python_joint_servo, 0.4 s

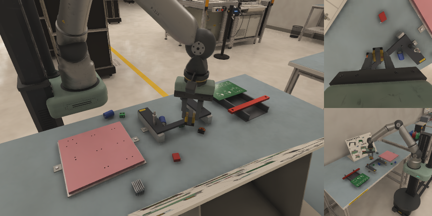R joints 81 35 25 96 -18 53 -96, 291 -478 99, 0 0 -100, -74 67 0, 31. Torso joints 518. Base. Camera -47 -851 460, 43 70 -56, 86 -51 2
arm.servo_j([1.408, 0.610, 0.439, 1.678, -0.307, 0.926, -1.682])
arm.gripper.move(0.031)
torso.move(0.518)
base.move(0.000, 0.000, 0.000)

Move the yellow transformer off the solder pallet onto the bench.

arm.servo_j([1.344, 0.711, 0.310, 1.571, -0.262, 0.899, -1.370])
arm.gripper.move(0.025)
